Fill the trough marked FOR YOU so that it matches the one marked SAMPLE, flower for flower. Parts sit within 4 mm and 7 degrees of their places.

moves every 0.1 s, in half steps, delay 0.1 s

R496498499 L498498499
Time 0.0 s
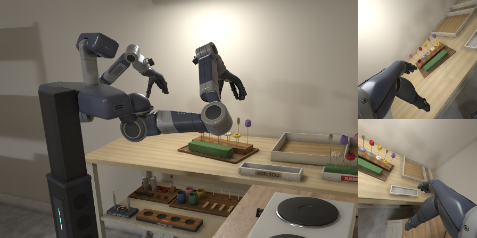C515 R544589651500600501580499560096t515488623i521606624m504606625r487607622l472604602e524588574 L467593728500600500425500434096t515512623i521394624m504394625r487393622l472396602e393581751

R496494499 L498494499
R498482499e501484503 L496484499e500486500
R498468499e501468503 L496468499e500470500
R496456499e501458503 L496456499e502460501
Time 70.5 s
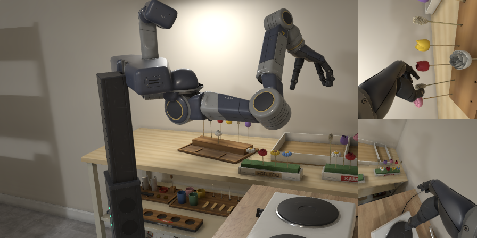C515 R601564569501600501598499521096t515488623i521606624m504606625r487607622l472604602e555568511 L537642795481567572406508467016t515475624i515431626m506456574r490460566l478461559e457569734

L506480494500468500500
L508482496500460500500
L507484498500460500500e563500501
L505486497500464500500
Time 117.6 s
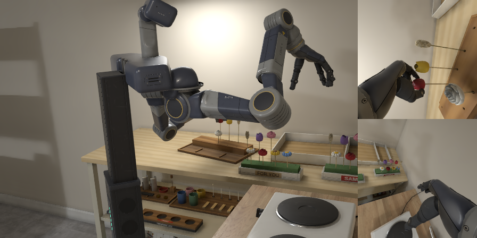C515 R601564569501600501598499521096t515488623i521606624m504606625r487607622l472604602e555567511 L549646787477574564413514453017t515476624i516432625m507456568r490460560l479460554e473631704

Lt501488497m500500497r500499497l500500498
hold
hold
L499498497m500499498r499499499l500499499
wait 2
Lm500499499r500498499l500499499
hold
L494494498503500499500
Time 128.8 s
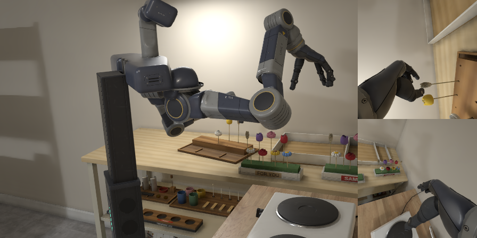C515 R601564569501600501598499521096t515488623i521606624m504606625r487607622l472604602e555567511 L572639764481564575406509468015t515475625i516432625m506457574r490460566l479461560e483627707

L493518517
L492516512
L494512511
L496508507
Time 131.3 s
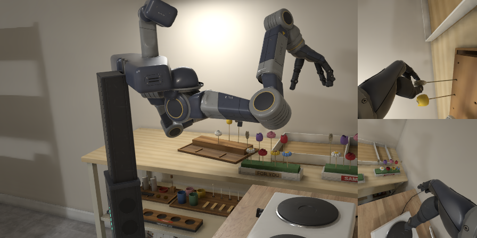C515 R601564569501600501598499521096t515488623i521606624m504606625r487607622l472604602e555567511 L571644768481564575406509468003t515466625i516440625m506456567r490460559l479460553e481628706

Lm500500497l500499499
L494494498501500496500
L487486494505500491500t502487496m500499498r499499499l500499499
L485474493505500491500e484504499
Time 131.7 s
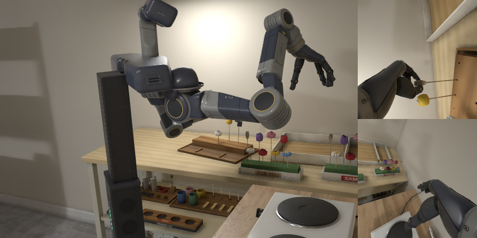C515 R601564569501600501598499521096t515488623i521606624m504606625r487607622l472604602e555567511 L571643768482563575406511468003t515466625i516440625m506456564r490459557l479459552e481629706

L489456494
L499450489501500498500r500498499l500499500
L512460476500502500500
L530474453500504500500
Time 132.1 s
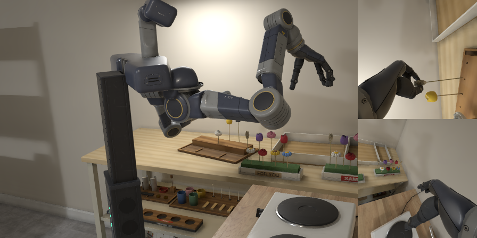C515 R601564569501600501598499521096t515488623i521606624m504606625r487607622l472604602e555567511 L570634765485563576406515469004t515466625i516439625m506455563r490458556l478458551e479628706

L548488423500506500500
L558496405500508500500
L563496396500510500500e550490489
L563496396500510500500e556484489
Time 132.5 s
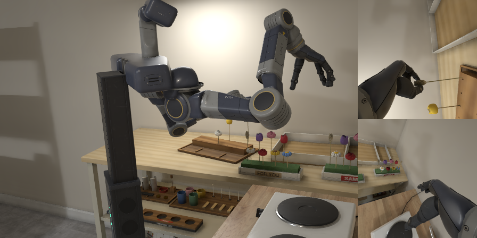C515 R601564569501600501598499521096t515488623i521606624m504606625r487607622l472604602e555567511 L582632748489563577404515474004t515466625i516439625m506455563r490457556l478458551e487627705

L563498396500508500500e560484484
L563498396500508500500e564482479
L563498396500510500500
L563498396500510500500
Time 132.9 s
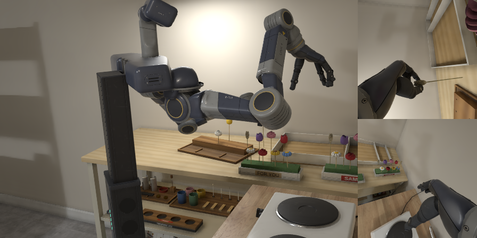C515 R601564569501600501598499521096t515488623i521606624m504606625r487607622l472604602e555567511 L597632724494562578403515481004t515466625i516439625m506455563r490457556l478458551e500624701

L562496398500510500500
L562496398498510499500
L563496396498510499500
L560498398501510498500e563462447
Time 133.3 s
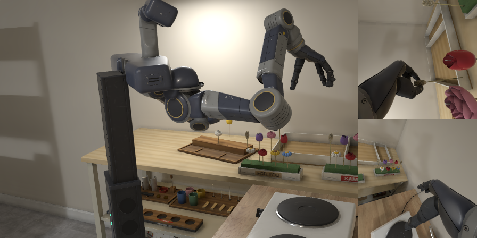C515 R601564569501600501598499521096t515488623i521606624m504606625r487607622l472604602e555567511 L612631701500563578402514488004t515466625i516439625m506455563r490457556l478458551e514619692

L556498398501510498500e558462443
L536498400498508499500e544472441
L507500406498506499500e527488448
L487502424e512498462
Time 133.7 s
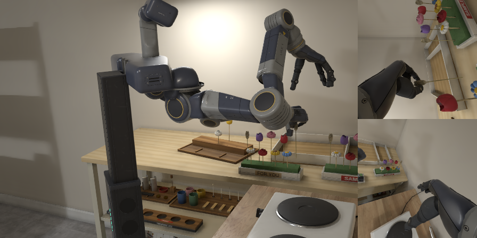C515 R601564569501600501598499521096t515488623i521606624m504606625r487607622l472604602e555567511 L623631678505563578401515494004t515466625i516439625m506455563r490457556l478458551e527611679

L477502446
L482502471
L490502491
hold
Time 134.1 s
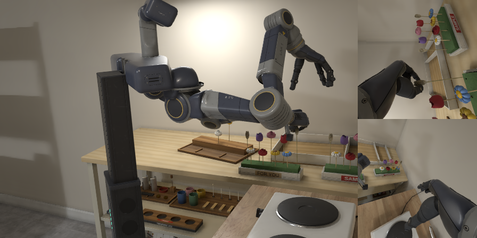C515 R601564569501600501598499521096t515488623i521606624m504606625r487607622l472604602e555567511 L619632667506563578401515495004t515466625i516439625m506455563r490457556l478458551e528612674

L497498501
hold
hold
hold
L495496503
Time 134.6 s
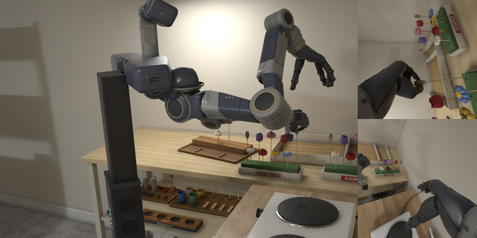C515 R601564569501600501598499521096t515488623i521606624m504606625r487607622l472604602e555567511 L619632667506563578401515495004t515466625i516439625m506455563r490457556l478458551e528612673

hold
hold
L497500503
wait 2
L492506504
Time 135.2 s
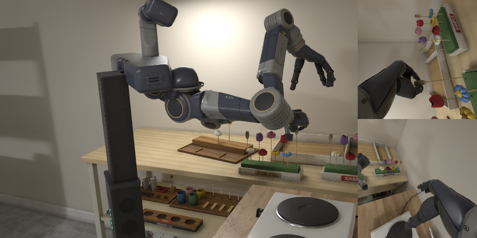C515 R601564569501600501598499521096t515488623i521606624m504606625r487607622l472604602e555567511 L619632668506563578401515495004t515466625i516439625m506455563r490457556l478458551e528612674

L490512505
L492516504
L495516503
hold
